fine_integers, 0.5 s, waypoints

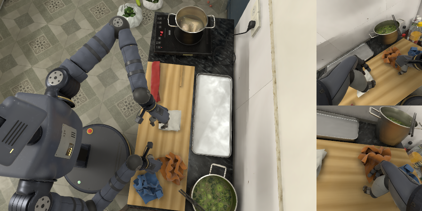R 467 4 780, -7 38 -92, 89 -40 -23, 17, tips 15 24 124, 15 70 125, 6 44 74, -10 40 66, -21 39 60. L 466 145 958, -12 -25 -96, -99 14 9, 17, tips 15 -24 125, 15 -70 125, 6 -44 74, -10 -40 66, -22 -39 59. Base. Camera 484 -89 2007, -2 31 -95, 99 11 1
46698,443,77977,-23485,-14596,-2075,1735,1465,2428,12448,1517,6961,12539,645,4365,7409,-961,4030,6585,-2102,3933,5967,46648,14477,95816,18988,-21672,1563,1734,1459,-2439,12462,1533,-6961,12520,649,-4385,7413,-969,-4046,6558,-2162,-3912,5913,0,0,0

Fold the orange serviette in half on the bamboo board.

43598,2021,77658,-21963,-16628,-1909,1786,1480,2433,12450,1483,7078,12565,639,4364,7344,-967,4057,6559,-2129,3926,5959,46694,14483,95792,18987,-21667,1559,1743,1476,-2382,12463,1434,-6890,12519,644,-4378,7340,-974,-3972,6498,-2143,-3905,5908,0,0,3
